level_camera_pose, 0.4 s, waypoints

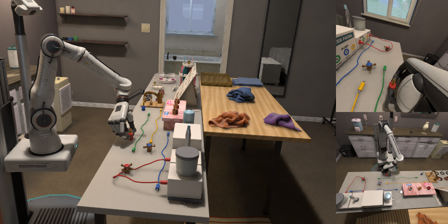R -169 648 1381, 34 93 -12, -34 0 -94, 7, tips 24 45 154, 25 85 156, 9 61 97, -14 58 86, -30 57 77. Base. Camera 672, 1 34 94, 100 -4 0
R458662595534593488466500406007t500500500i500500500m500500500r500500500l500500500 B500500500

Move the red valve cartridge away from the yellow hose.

R449660595534593488466500406000t501509497i501491496m500500494r500501494l500501497
